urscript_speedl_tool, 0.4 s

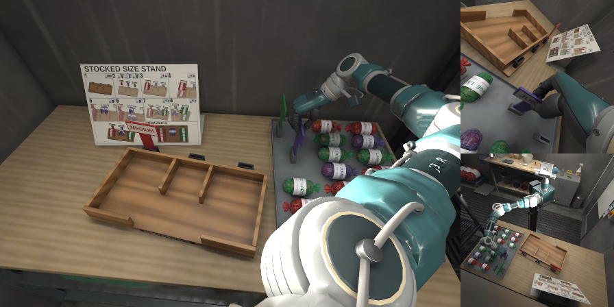R 228 504 558, 1 100 -1, -100 1 7, 1, tips 15 38 124, 23 54 125, 7 54 125, -10 42 56, -22 41 51. Base. Head -55 48. Camera 1478, 0 75 67, 100 0 0

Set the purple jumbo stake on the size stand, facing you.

speedl(in_tool([0.018, 0.092, -0.138, -0.01, -0.01, 0.48]), a=5)
rq_move(255)
set_thumb([0.000, 0.000, 0.000])
set_index([0.000, 0.000, 0.000])
set_middle([0.000, 0.000, 0.000])
set_ring([0.000, 0.000, 0.000])
set_little([0.000, 0.000, 0.000])
set_base([0.000, 0.000, 0.000])
set_head([0.00, 0.00])
